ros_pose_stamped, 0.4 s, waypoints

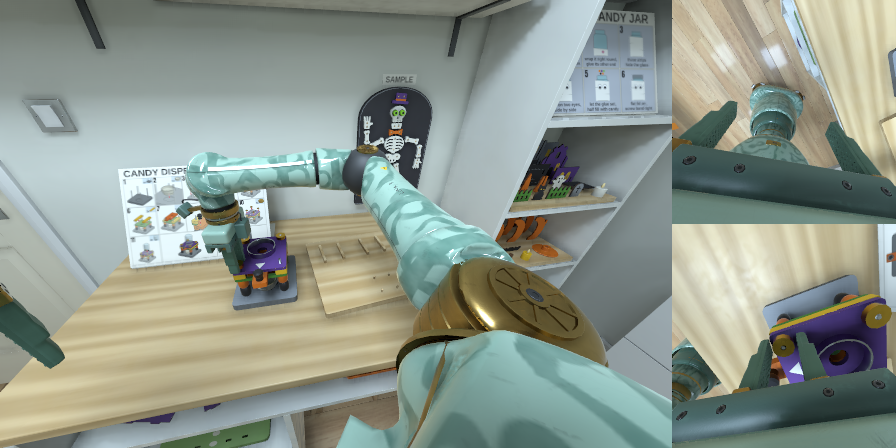R 546 -304 125, 0 0 -100, 56 -83 0, 31. L 412 18 285, 0 0 -100, 0 -100 0, 110. Base. Head -60 32. Camera 144 -77 479, 43 -73 -53, -86 -51 0
right_pose: {position: {x: 0.5458, y: -0.3039, z: 0.1251}, orientation: {x: 0.956, y: 0.293, z: -0.001, w: 0.000}}
right_gripper: {position: 0.0313}
left_pose: {position: {x: 0.4121, y: 0.0179, z: 0.2850}, orientation: {x: -1.000, y: 0.000, z: 0.000, w: 0.000}}
left_gripper: {position: 0.1100}
base: {forward: 0.0000, left: 0.0000, turn_left: 0.000}
head: {pan: -1.039, tilt: 0.555}

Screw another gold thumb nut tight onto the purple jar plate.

right_pose: {position: {x: 0.5454, y: -0.3026, z: 0.1253}, orientation: {x: 0.727, y: 0.686, z: 0.000, w: 0.002}}
left_pose: {position: {x: 0.4119, y: 0.0178, z: 0.2850}, orientation: {x: -1.000, y: 0.000, z: 0.000, w: 0.000}}
base: {forward: 0.0001, left: 0.0001, turn_left: 0.000}
